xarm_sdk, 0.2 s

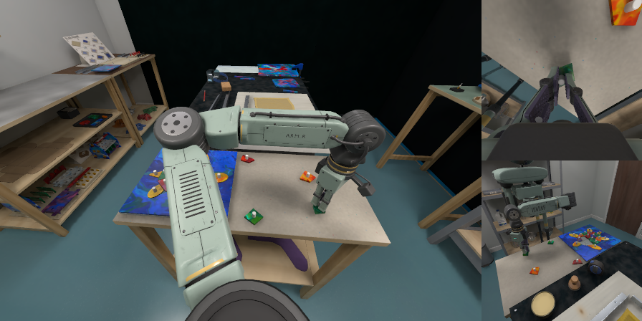R 565 -208 56, 0 0 -100, 69 -72 0, 10. Base. Camera 239 7 495, 74 6 -67, 9 -100 0
arm.set_servo_cartesian([564.7, -207.6, 55.7, 180.0, -0.1, 43.9])
arm.set_gripper_position(70)
base.move(0.0, 0.0, 0.0)

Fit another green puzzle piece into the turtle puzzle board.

arm.set_servo_cartesian([575.0, -176.6, 73.7, 180.0, -0.1, 31.4])
arm.set_gripper_position(51)
